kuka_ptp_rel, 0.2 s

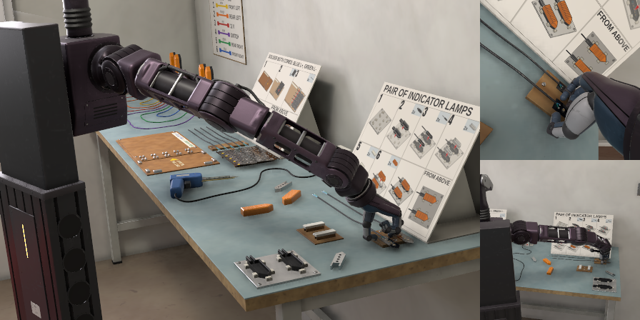R joints 15 82 -56 40 -25 30 122, 315 -691 5, 0 -1 -100, 92 -38 0, 14, tips 14 21 90, 14 58 92, 5 36 62, -9 33 55, -18 33 50. Torso joints 661. Base. Camera -876 -1655 615, 62 74 -26, 75 -66 -7

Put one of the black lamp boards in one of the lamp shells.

PTP_REL {A1 -0.09, A2 0.08, A3 0.01, A4 0.13, A5 0.10, A6 -0.08, A7 -0.02}
GRIP(6.3)
SET_thumb({thumb_x 0.5, thumb_y 2.6, thumb_z 0.0})
SET_index({index_x 1.0, index_y -2.8, index_z -0.4})
